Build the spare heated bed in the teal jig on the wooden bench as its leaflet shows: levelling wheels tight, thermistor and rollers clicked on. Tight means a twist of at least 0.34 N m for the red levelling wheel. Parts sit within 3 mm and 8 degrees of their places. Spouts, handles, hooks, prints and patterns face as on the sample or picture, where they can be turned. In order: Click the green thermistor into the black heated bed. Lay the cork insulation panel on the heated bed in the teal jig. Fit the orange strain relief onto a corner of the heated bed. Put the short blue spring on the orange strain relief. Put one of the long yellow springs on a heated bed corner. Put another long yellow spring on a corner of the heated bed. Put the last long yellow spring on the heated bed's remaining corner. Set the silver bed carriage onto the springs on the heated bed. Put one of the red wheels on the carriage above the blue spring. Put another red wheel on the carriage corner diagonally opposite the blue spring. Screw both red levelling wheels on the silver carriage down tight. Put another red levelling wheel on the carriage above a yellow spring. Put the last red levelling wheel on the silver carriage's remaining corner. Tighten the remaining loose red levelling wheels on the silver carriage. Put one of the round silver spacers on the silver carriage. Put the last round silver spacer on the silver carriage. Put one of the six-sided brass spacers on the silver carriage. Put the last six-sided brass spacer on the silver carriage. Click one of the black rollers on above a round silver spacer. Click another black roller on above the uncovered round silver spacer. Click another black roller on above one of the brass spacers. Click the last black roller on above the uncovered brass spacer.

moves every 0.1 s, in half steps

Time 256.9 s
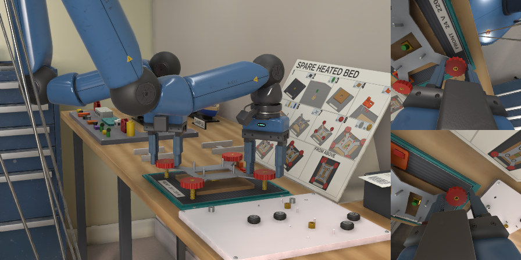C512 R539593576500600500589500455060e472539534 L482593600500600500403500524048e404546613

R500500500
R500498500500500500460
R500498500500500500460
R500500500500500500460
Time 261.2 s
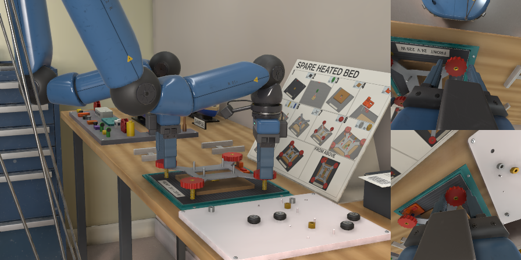C512 R539593576499600499501499400048e472539534 L482593600500600500468500595060e404546613

L500498500499416498500
L500500500499400498500
L498500501500396500500
L501500502500394500500
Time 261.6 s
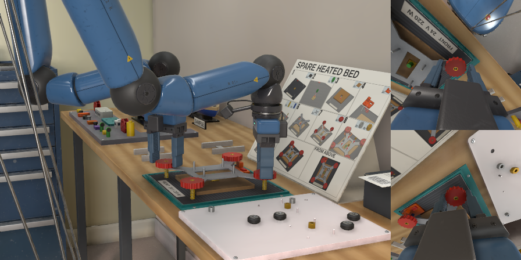C512 R539593576499600499501499400048e472539534 L482593600500600501414500551060e404546613

L501500502500394500500
L500498500500396500500
L500498500500396500500
L500500500499396498500
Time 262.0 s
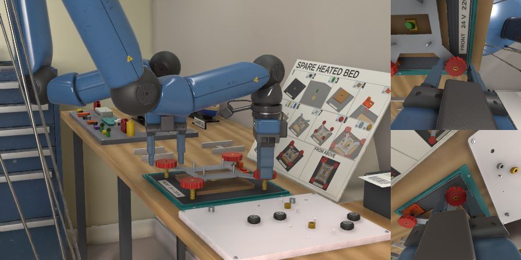C512 R539593576499600499501499400048e472539534 L482593600500600501404500473060e405546613

L498500501499396498500
L498500501498396501500
L500500500498396501500
L500498500500396500500
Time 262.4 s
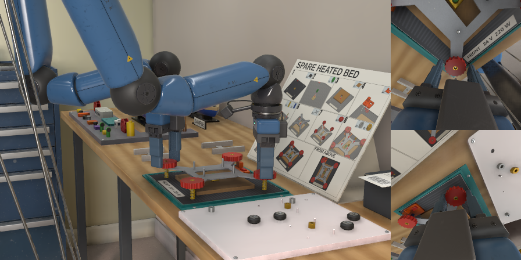C512 R539593576499600499501499400048e472539534 L482593600500600500453500412060e404546613

L500498500500396500500
L500500500500396500500
L500500500500402500500
L500500500500440500500
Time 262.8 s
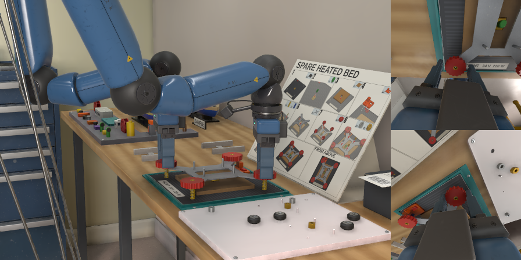C512 R539593576499600499501499400048e472539534 L482593600500600500529500404060e405546613

L500500500500480500500
hold
L500500500500500500460
L500500500500500500460
L498498501500500500460
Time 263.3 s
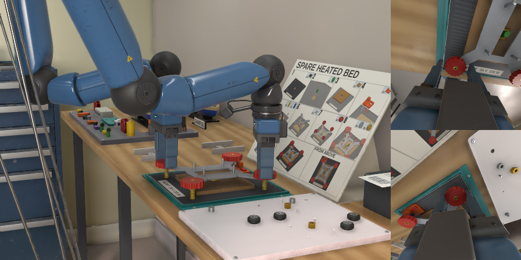C512 R539593576499600499501499400048e472539534 L482593600499600500538500407060e405546613

hold
L500500500500500500490
L500500500500500500490
L500500500500500500490
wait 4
